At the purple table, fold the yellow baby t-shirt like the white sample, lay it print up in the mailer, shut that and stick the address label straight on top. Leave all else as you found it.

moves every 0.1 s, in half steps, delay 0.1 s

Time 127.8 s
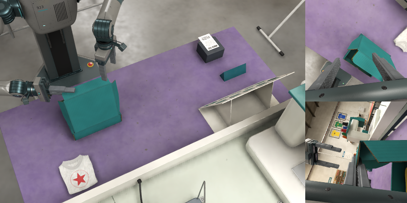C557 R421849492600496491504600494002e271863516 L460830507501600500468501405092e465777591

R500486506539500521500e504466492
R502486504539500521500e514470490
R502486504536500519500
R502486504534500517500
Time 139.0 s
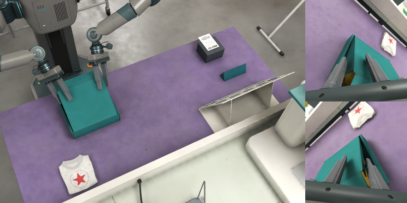C557 R404884500547569445419559506053e293830507 L448884522516570430456442432054e505805608

R496524508490500496500 L494522510490500494500e518572490
R498518506494500496500 L496516506492500496500e510554492
R498512504496500498500 L498510504e510542498
Le506526500
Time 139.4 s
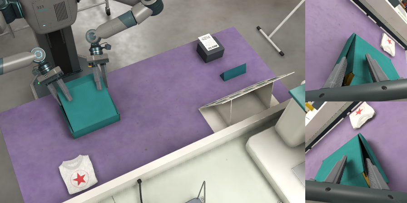C557 R403889501549564441422562502053e293836507 L447889523518564425454439436054e508817606

R500502502
hold
hold
R498500500500500500504 L500500502500500500505e504512502
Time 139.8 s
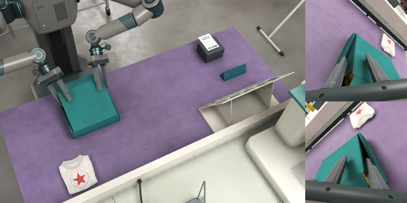C557 R403889502550563440422562501053e293837507 L447890523518563425454438437054e509820606

R496502500500500500509 L502500504500500500509e508520506
R492502498 L504502508
R490502498500500500504 L508504510500500500504
R486502498 L510504512
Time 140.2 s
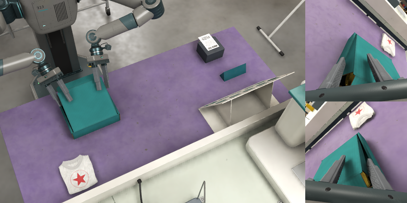C557 R402890501549563440422562501066e292837507 L448890524518563425454438436067e509822607

R484504498500500500504 L512504512498500500505
R484504498 L512504512
R486502498 L510502510
R490496496 L510496508
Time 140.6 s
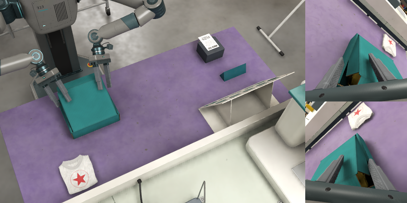C557 R400891501550563440422563501071e289838508 L450891526518563424454438437072e511824609

R492492494 L508490504
R494484492 L510484500
R496478492 L508478498
R498478492 L508478498e500480508
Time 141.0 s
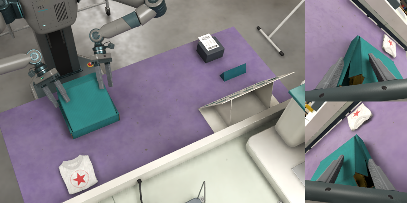C557 R398889500550563440422563501070e287838508 L452889526518563424454438437072e513824611

R498482494 L504482498e502484506
R498488498 L504488500
hold
hold
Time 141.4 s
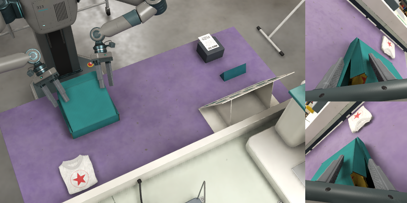C557 R398887498550563440422562501070e286836509 L452887525518563424454438437072e513821613

L500498502
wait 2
R500502504 L500492504502504500503
R500504504 L502482506502508498504
R498508506 L504466508504514496500
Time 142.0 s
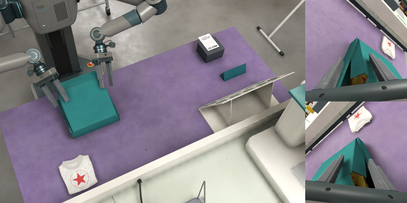C557 R398887498550563440422563501070e286836508 L453887525518563425453438437075e513821613

R498512508 L506456510504518494500
R496514508e502504500 L506448510506524492500e515456552
R496514508 L508446510506528490504e513450558
R496510508 L506450510508530490500
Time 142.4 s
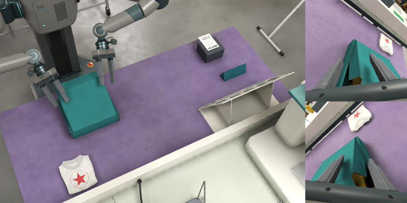C557 R398889499550563440422563501070e286837508 L454880526513564425445441440076e515816620

R498508506 L504460510508530490500
R498506504 L500470508508530492500
L498480508508530492504
L496486506508532490500e503478528
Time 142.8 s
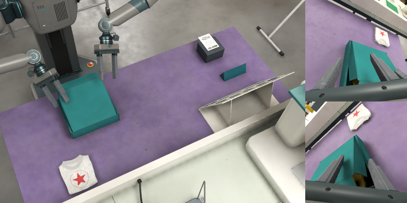C557 R398890500550563440422563501070e286837508 L454873528504567426432447449080e517808629

L494488506508532490500e499474524
L490490506508534488500
L488488506508536488504
L488490506510538488500
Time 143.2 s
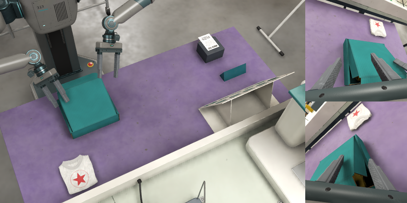C557 R398890500550563440422563501071e286838508 L454871529494571430420454461084e517804633

L488490506510538488500
L488490506510538488500e490474502
L486492506510540486504
L484490506510540486500
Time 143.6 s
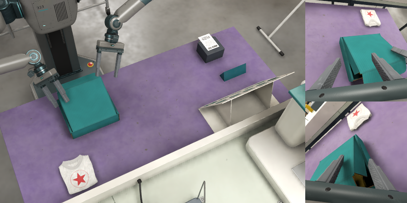C557 R398890500550563440422563501070e286838508 L452870529484575436410462477088e516800635

L484492506510542486500
L484492506510542486500
L484494506510542486504
L482494504510542486500
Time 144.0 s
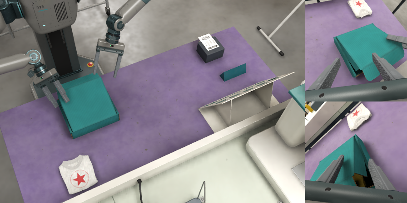C557 R398890500550563440422563501070e286838508 L449869530476580445404470498092e515798634

L482496504510542488500
L480496504510542488500e487504462
L482496504510540488504
L482496502510538488500
